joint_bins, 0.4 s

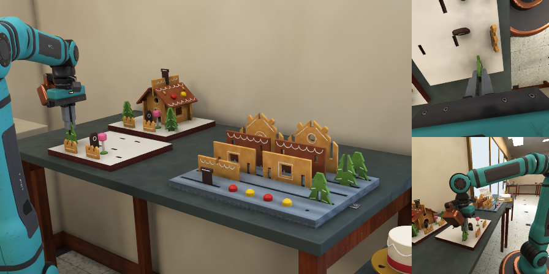R joints -52 -11 114 0 78 -53, 353 373 80, 0 0 -100, -97 -25 0, 7. Camera -232 -1210 474, 55 79 -27, 81 -58 -4

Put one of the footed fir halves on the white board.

127 128 128 127 127 129 51
